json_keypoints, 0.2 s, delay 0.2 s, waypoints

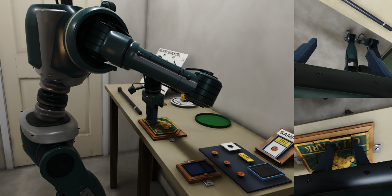R 318 -126 32, 1 0 -100, 20 98 0, 40. L 316 281 277, 1 1 -100, 0 -100 -1, 110. Base. Camera -212 -828 392, 56 78 -29, 82 -57 5
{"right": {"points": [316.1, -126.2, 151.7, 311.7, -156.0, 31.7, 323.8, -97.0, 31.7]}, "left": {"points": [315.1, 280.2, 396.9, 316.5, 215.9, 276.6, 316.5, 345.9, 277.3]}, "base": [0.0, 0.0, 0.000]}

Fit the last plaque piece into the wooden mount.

{"right": {"points": [316.6, -126.5, 151.8, 311.0, -158.2, 31.8, 324.4, -94.8, 31.9]}, "left": {"points": [316.5, 280.9, 397.3, 316.6, 215.9, 277.3, 316.5, 345.9, 277.3]}, "base": [-0.3, 0.9, 0.000]}
